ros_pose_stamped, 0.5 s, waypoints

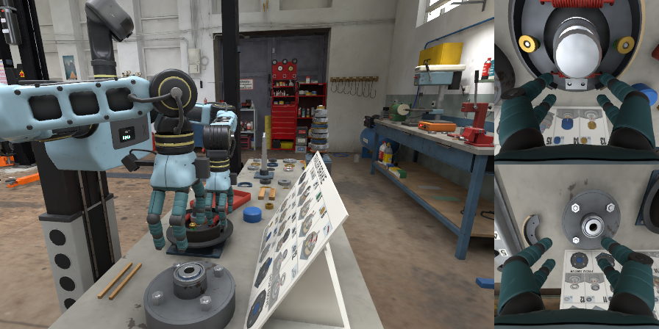R 411 -362 1041, 0 0 -100, 0 100 0, 69, tips 19 -42 131, 19 43 131, -19 42 131, -19 -43 131. L 404 -77 932, 0 0 -100, 0 100 0, 65, tips 19 40 131, 19 -41 131, -19 -41 131, -19 41 131. Base. Camera 584 -749 1258, -15 96 -25, 99 15 -1
right_pose: {position: {x: 0.4113, y: -0.3618, z: 1.0412}, orientation: {x: -0.001, y: -1.000, z: 0.000, w: 0.001}}
right_gripper: {position: 0.0686}
right_thumb: {thumb_x: 0.0186, thumb_y: -0.0422, thumb_z: 0.1314}
right_index: {index_x: 0.0186, index_y: 0.0426, index_z: 0.1311}
right_middle: {middle_x: -0.0186, middle_y: 0.0425, middle_z: 0.1314}
right_ring: {ring_x: -0.0186, ring_y: -0.0425, ring_z: 0.1313}
left_pose: {position: {x: 0.4037, y: -0.0767, z: 0.9320}, orientation: {x: 0.001, y: 1.000, z: 0.001, w: 0.001}}
left_gripper: {position: 0.0649}
left_thumb: {thumb_x: 0.0188, thumb_y: 0.0405, thumb_z: 0.1314}
left_index: {index_x: 0.0186, index_y: -0.0407, index_z: 0.1309}
left_middle: {middle_x: -0.0186, middle_y: -0.0406, middle_z: 0.1309}
left_ring: {ring_x: -0.0186, ring_y: 0.0409, ring_z: 0.1314}
base: {forward: 0.0000, left: 0.0000, turn_left: 0.000}

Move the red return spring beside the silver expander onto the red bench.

right_pose: {position: {x: 0.4112, y: -0.3618, z: 1.0412}, orientation: {x: -0.001, y: -1.000, z: -0.001, w: 0.001}}
right_gripper: {position: 0.0685}
right_thumb: {thumb_x: 0.0184, thumb_y: -0.0421, thumb_z: 0.1316}
right_index: {index_x: 0.0186, index_y: 0.0424, index_z: 0.1310}
right_middle: {middle_x: -0.0186, middle_y: 0.0423, middle_z: 0.1313}
right_ring: {ring_x: -0.0186, ring_y: -0.0428, ring_z: 0.1313}
left_pose: {position: {x: 0.4033, y: -0.0764, z: 0.9244}, orientation: {x: 0.002, y: 1.000, z: 0.000, w: 0.002}}
left_gripper: {position: 0.0563}
left_thumb: {thumb_x: 0.0188, thumb_y: 0.0355, thumb_z: 0.1313}
left_index: {index_x: 0.0186, index_y: -0.0358, index_z: 0.1309}
left_middle: {middle_x: -0.0186, middle_y: -0.0356, middle_z: 0.1309}
left_ring: {ring_x: -0.0186, ring_y: 0.0359, ring_z: 0.1314}
base: {forward: 0.0001, left: 0.0000, turn_left: 0.000}
